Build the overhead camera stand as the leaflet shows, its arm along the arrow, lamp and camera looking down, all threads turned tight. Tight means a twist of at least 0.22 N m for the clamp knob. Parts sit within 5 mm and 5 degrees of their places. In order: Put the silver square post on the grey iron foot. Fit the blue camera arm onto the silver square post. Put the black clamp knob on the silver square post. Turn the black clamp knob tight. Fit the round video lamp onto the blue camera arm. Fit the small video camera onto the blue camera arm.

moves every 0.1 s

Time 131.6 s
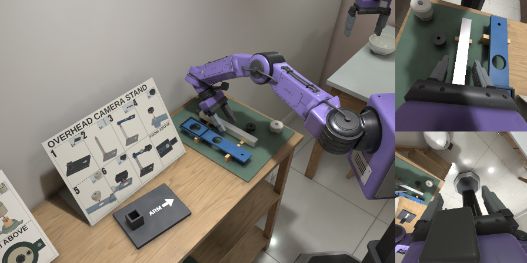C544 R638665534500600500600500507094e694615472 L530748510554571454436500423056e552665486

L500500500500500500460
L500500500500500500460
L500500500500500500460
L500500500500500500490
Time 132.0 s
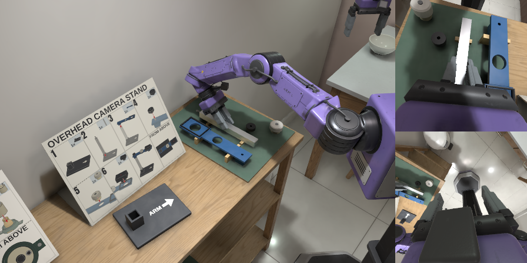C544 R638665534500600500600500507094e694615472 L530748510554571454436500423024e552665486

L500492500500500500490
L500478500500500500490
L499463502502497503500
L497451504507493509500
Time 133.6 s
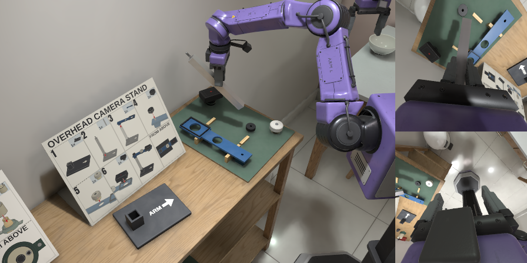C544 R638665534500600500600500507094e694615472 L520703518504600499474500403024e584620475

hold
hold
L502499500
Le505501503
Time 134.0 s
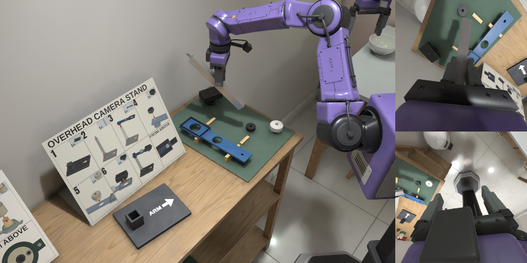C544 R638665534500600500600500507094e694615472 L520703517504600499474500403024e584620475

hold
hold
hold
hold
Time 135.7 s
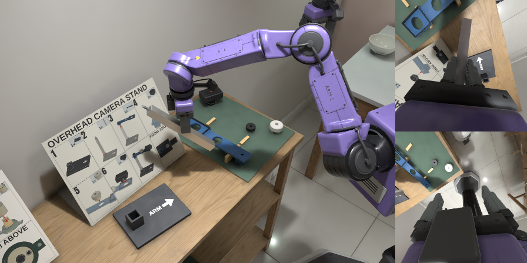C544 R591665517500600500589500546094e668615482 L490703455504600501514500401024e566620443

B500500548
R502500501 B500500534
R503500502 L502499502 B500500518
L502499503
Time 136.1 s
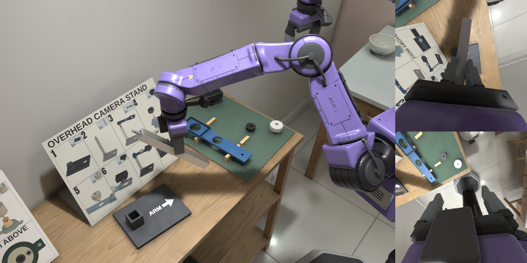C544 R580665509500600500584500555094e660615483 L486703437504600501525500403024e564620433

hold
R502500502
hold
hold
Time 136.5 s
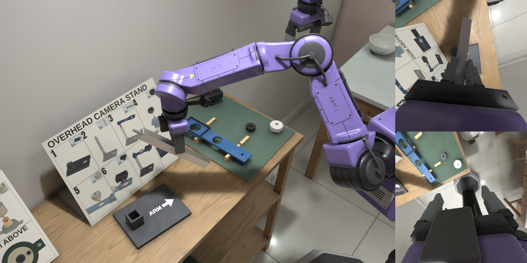C544 R581665510500600500584500555094e661614483 L487703439504600501524500403024e564620433

L497500498500499502500
L481501491497493510500
L462502482493486520500
L445504470489481529500
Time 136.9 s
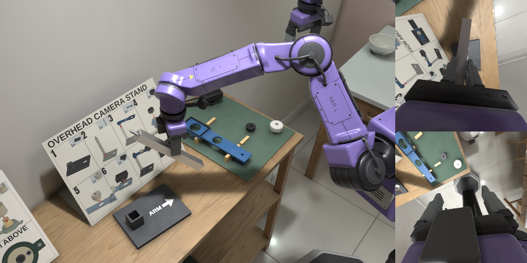C544 R581665510500600500584500555094e661614483 L482703436495600498531500405024e564621435

L437504461485479535500e500532534
L439505451482480537500e500541538
L447503446479481537500
L461501448480485532500
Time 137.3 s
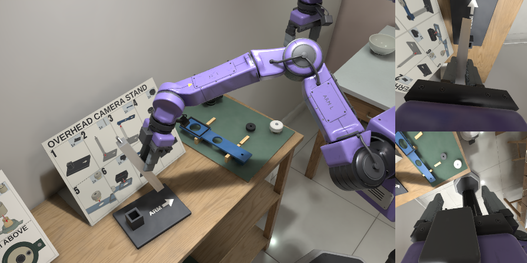C544 R581665510500600500584500555094e661615483 L461706421460588475553500415024e563633446

L474500456482489526500
L486499472488493517500
L494499486
hold
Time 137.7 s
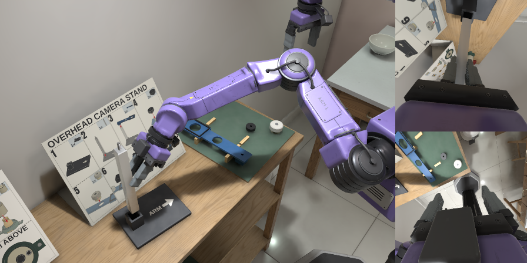C544 R581665510500600500584500555094e661615483 L454706410445571457562500421024e563645453

hold
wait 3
L500499499
L499500498
hold
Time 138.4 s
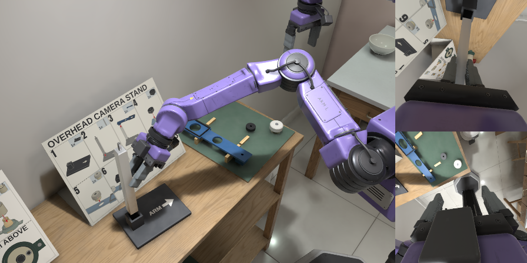C544 R581665510500600500584500555094e661615483 L454706409445571456562500421024e563645453

hold
hold
hold
L502505501
L504511502
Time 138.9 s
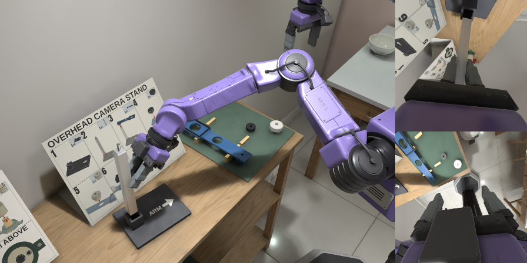C544 R581665510500600500584500555094e661615483 L454706409444571456562500421024e563645453

L504514502
L502514502
L501514501
L501516500
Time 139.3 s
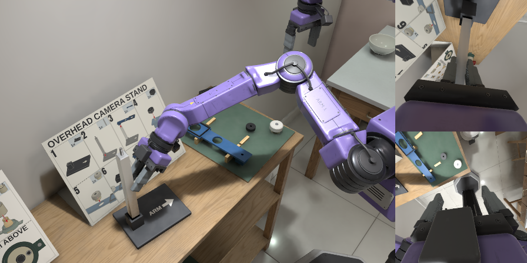C544 R581665510500600500584500555094e661615483 L455711410445571456562500421024e563647454

L501519500
L501523500
L501524500
L501522500
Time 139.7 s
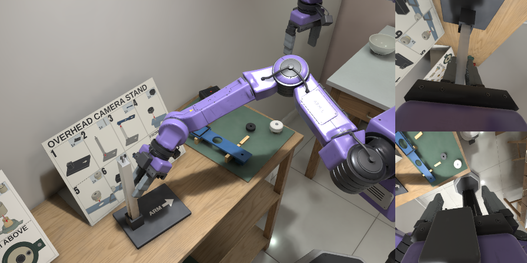C544 R581665510500600500584500555094e661615483 L455719409444571456562500421024e561651455

L501515500
hold
hold
hold
hold
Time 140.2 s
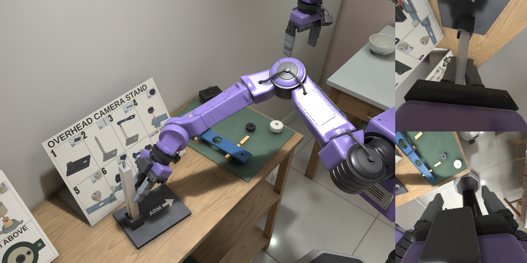C544 R581665510500600500584500555094e661615483 L455723409444571456562500421024e560652455

hold
L501499501
hold
hold
L501499501500500500528
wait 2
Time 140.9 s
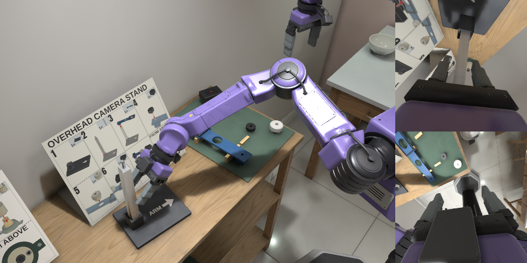C544 R581665510500600500584500555094e661615483 L455722410444570456562500421052e561653455

hold
L500500500
hold
hold
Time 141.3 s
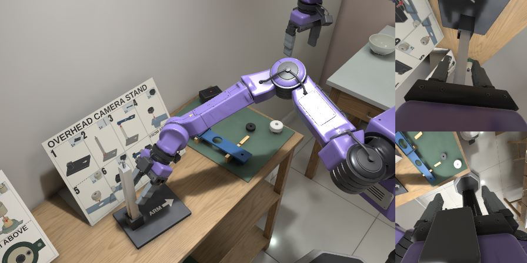C544 R581665510500600500584500555094e661615483 L455722410444571456562500421052e561653455

hold
hold
L508489506
L517479513501501499500
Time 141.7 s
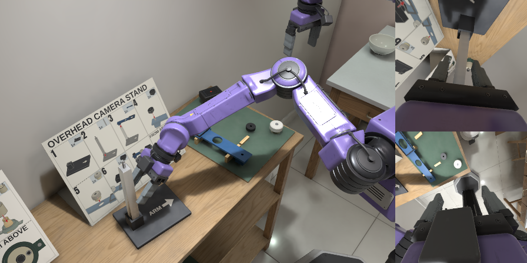C544 R581665510500600500584500555094e661615483 L456721411444571456562500421052e561652455

L524471522502504498500e531477506
L528473527503509495500
L529486537506519489500
L529502546508528483505
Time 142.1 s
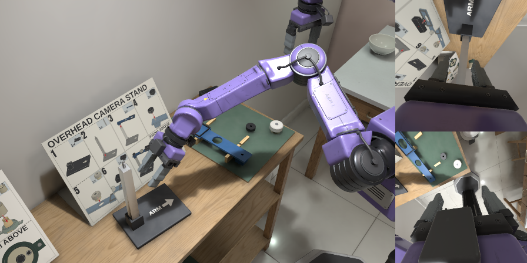C544 R582665510500600500584500555094e661615483 L465713421445576467551500414054e571642456

L530517554509535479500
L533526558508538477507
L538531560506538477500e488469468
L543533561503538477508
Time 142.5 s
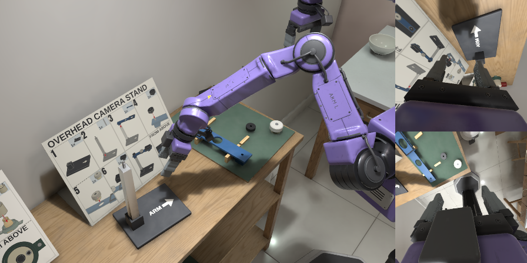C544 R581665510500600500584500555094e661615483 L476722439458591495511499401072e570626444

L550534560501537477500
L555532558499536478500
L560526556497534480500
L562519554496531482500e509503508
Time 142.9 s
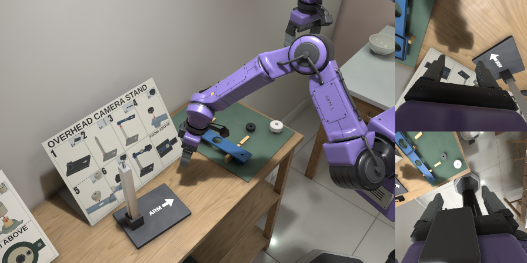C544 R581665510500600500584500555094e661614483 L494732459482598505470499405072e567624441

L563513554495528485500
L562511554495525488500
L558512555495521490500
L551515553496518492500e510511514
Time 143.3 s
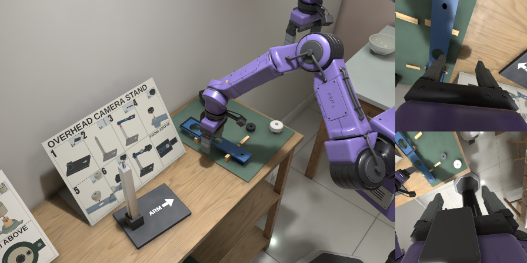C544 R581665510500600500584500555094e661614483 L515736477496600502444499417072e573627446

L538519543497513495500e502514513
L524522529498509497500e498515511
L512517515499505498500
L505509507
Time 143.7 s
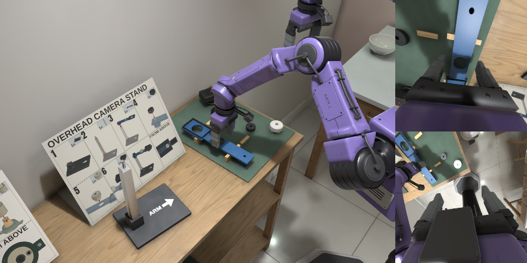C544 R581665510500600500584500555094e661614483 L523743487500600499436499423072e574631450

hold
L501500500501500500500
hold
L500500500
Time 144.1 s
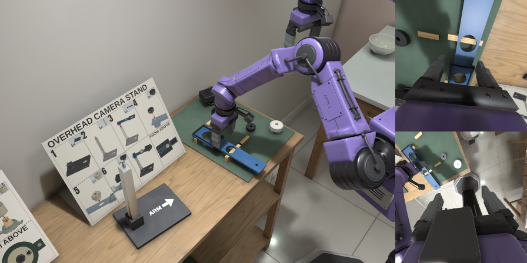C544 R581665510500600500584500555094e661615483 L523743487500600500436500423072e574632450

hold
L505498494498500498500
L515495482494500493500
L527492470490501488500
L535491461488501485500
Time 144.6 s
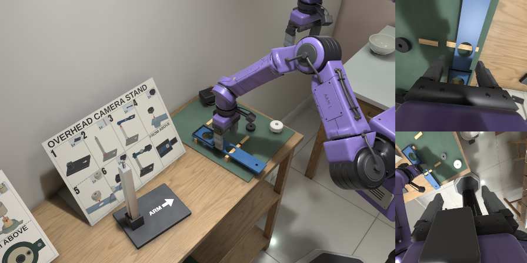C544 R581665510500600500584500555094e661615483 L527742482506600495436500423072e574630449

L534495463487501485500
L527502474488501487500
L517506486491501490500
hold
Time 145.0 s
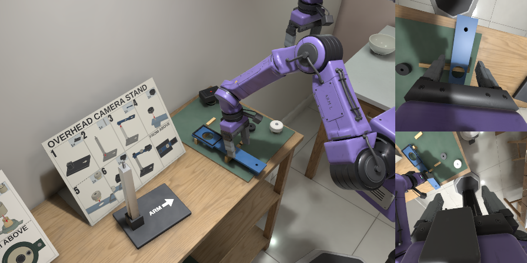C544 R581665510500600500584500555094e661615483 L537741472521596482435500424072e573629448

hold
hold
hold
hold
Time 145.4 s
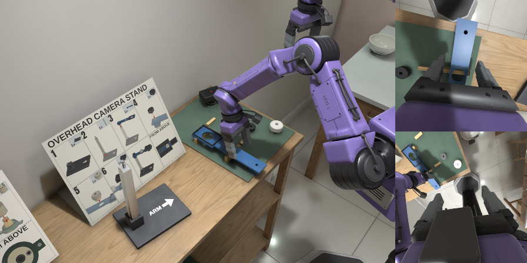C544 R581665510500600500584500555094e661615483 L537742472523595480435500424072e572630448

hold
hold
L499501500
hold
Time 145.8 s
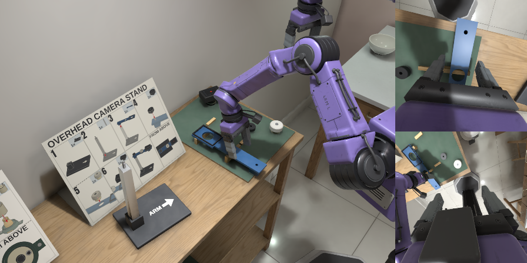C544 R581665510500600500584500555094e661615483 L537742472523595480435500424072e572630448

hold
hold
L501508500e500506505
L501516500e498510507
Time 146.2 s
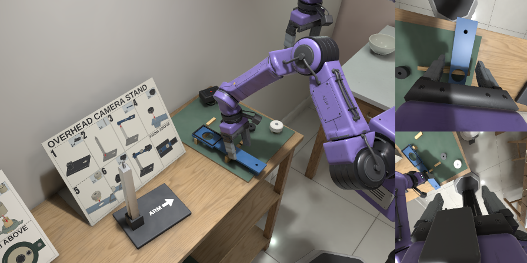C544 R581665510500600500584500555094e661614483 L537743472523595480434500424072e572630448

L501521500e496514509
L501520500500499500500
L500513500
L500507500
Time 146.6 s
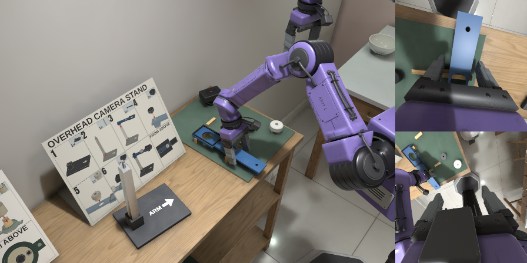C544 R581665510500600500584500555094e661614483 L538749472524595480435500424072e571634451

L500502500
hold
hold
L500500500500500500460
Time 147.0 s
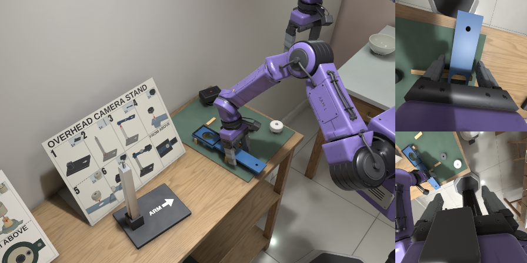C544 R581665510500600500584500555094e661614483 L538750472524595480435500424070e570635451

L500500500500500500460
L500500500500500500460
L500500500500500500490
L500497500500500500490
L500485500500500500490
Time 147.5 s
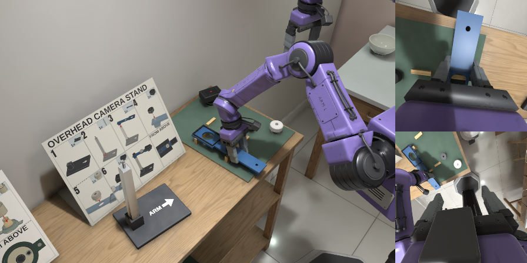C544 R581665510500600500584500555094e661614483 L538749472524595480435500424048e570635451

L499471499500501500500
L494459496500507500500
L485455490500514500500
L467463479500524500500
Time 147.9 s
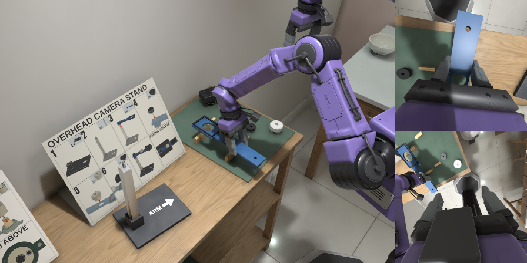C544 R581665510500600500584500555094e661614483 L535737470522595477428500431048e572628447

L449475470500530500500e485492486
L436485464500534500500e477499487
L431486463500535500500e474501486
L432481466500536501500
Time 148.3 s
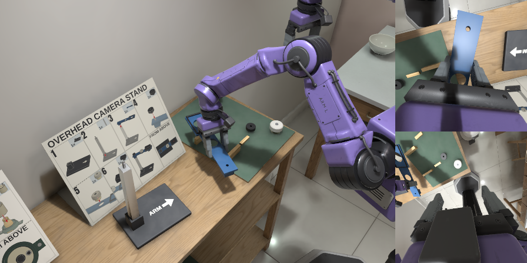C544 R581665510500600500584500555094e661615483 L514731459512595471407501464048e566627442

L435474470501535501500
L442471476501531501500
L451474481501526501500
L468483488500517501500
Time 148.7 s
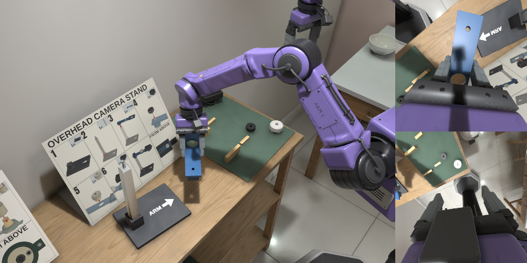C544 R581665510500600500584500555094e661614483 L495722450501595469400501499048e558626435

hold
L496496499
hold
hold
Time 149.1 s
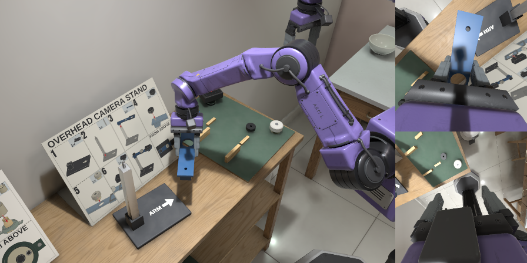C544 R581665510500600500584500555094e661615483 L492721450499595469400500504048e557625434

hold
hold
B500500502
B500500511
